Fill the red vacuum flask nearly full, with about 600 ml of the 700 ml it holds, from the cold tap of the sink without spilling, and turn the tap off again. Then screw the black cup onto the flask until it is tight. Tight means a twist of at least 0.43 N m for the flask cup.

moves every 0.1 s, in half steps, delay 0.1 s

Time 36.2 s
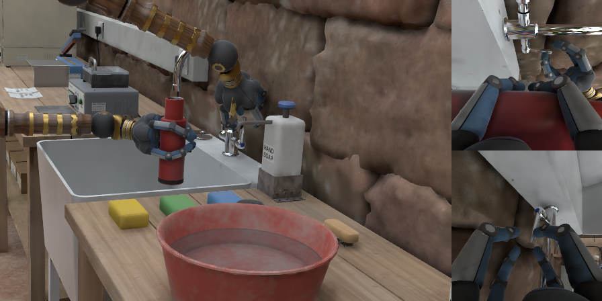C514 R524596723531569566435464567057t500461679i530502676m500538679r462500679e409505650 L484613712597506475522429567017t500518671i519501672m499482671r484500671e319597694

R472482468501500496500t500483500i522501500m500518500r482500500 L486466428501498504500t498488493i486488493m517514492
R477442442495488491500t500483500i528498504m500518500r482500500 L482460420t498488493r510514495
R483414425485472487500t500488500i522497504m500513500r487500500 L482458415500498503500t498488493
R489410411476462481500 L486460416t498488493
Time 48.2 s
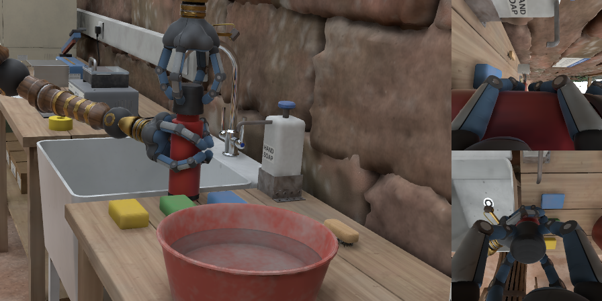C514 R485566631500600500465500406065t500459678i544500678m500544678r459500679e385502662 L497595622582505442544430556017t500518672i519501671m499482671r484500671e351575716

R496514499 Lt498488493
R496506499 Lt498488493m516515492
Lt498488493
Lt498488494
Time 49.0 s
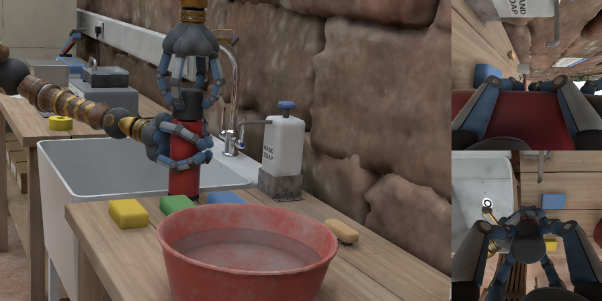C514 R485568631500600500465499406065t500459678i544500678m500544678r459500679e385503662 L497595622582505442544430556017t500518671i519501671m499482671r484500671e352575717

R499502499501530501500 Lt498488493
R497502497500550500500 Lt498488493
R497500497500560500500 Lt498488493
R497500500501562501500 Lt498489494i486488494m516516491
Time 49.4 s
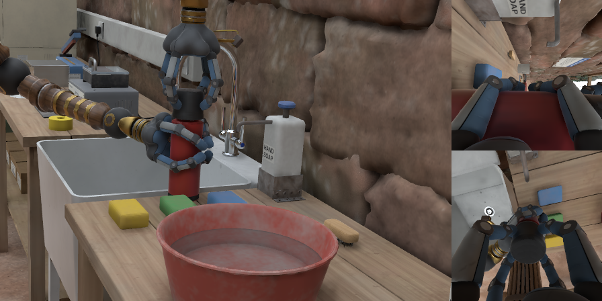C514 R485568631500600499437499423065t500459678i544500678m500544678r459500679e385502662 L497595622581505442544430556017t500518671i519501671m499482671r484500671e352574717

R499502499501564501500 Lt498489494
R497500497500566500500 Lt498488494
R497500497500566500500 Lt498488493i485488492
R497502497500564500500i467504485r534499483 Lt498488494m516515492
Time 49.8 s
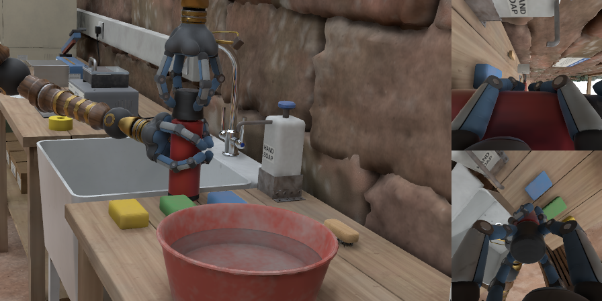C514 R485568631500600499407499462065t500459678i544500678m500544678r459500679e385500662 L497595622582505442544430556017t500518671i519500672m499482671r484500671e352575717

R497502497501564501500 Lt498488493
R497500497501566501500 Lt498488493
R497500497500566500500 Lt498488493i486488493r509514495
R497502497500564500500 Lt498488493
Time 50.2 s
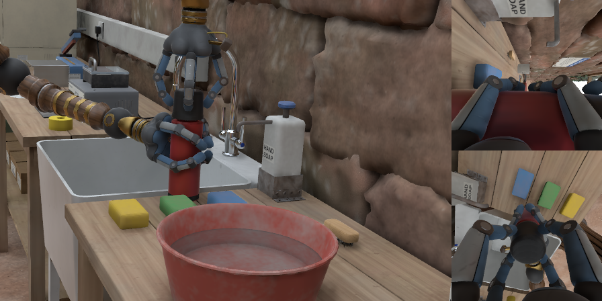C514 R486568631500600499401500511065t500459678i544500678m500544678r459500679e385498662 L497595622582505442544430556017t500518671i519500671m499482671r484500671e352575717

R497500497501564501500 Lt498489494
R497500497501564501500 Lt498489493
R497502497501566501500 Lt498489493
R494502497501566501500 Lt498489493m516516491
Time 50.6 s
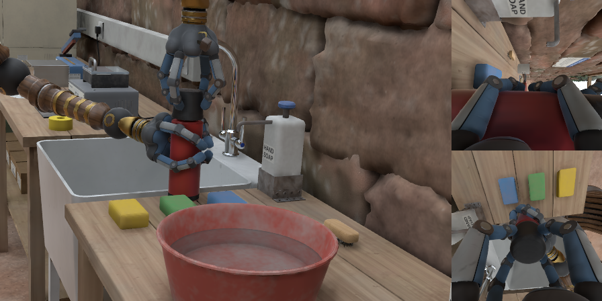C514 R486568631500600500418500557065t500459678i544500678m500544678r459500679e385496662 L497595622582505442544430556017t500518671i519500671m499482671r484500671e352575717

R494500497501564501500 Lt498489494
R494502497501564501500 Lt498489494
R494502497501564501500 Lt498489494
R494500497501564501500 L501494499t498489494
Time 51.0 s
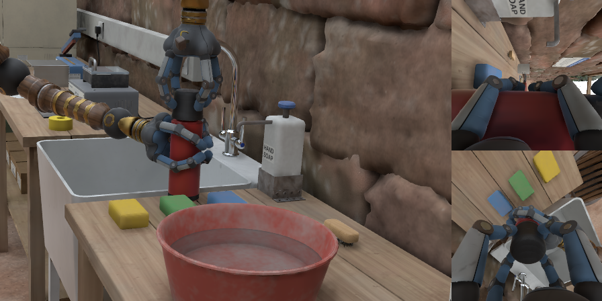C514 R485568631500600500455500589065t500459678i544500678m500544678r459500679e385495662 L497595622582505442544429556017t500518671i519500671m499482671r484500671e352575717

R496502499501564501500 Lt498489494
R496502499501564501500 Lt498489494
R494502497501566501500 Lt498489494
R494500497501566501500 Lt498489494
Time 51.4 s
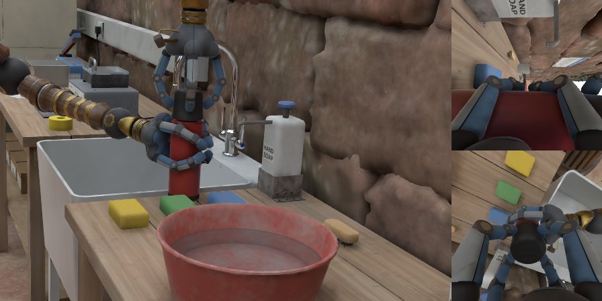C514 R485568630500600499503501600065t500459678i544500678m500544678r459500679e385494662 L497595622582505442544429556017t500518671i519500671m499482671r484500671e352574717

R494502497501564501500 Lt498489494
R494502497501564501500 Lt498489494
R493502498501564501500 Lt498489494
R494502500501564501500 Lt498489494
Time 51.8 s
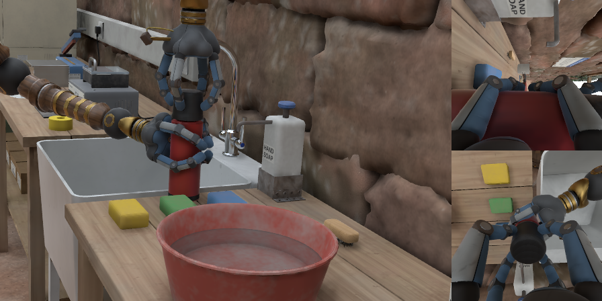C514 R485568630500600499550501587065t500459678i544500678m499544678r459500679e385493662 L497595622582505442544429556017t500518671i519500671m499482671r484500671e352574717

R494502500501564501500 Lt498489494
R496502499501564501500 Lt498489494
R494502497501566501500i467504485m503467485r534499484 Lt498489494
R493502498501566501500 Lt498489494
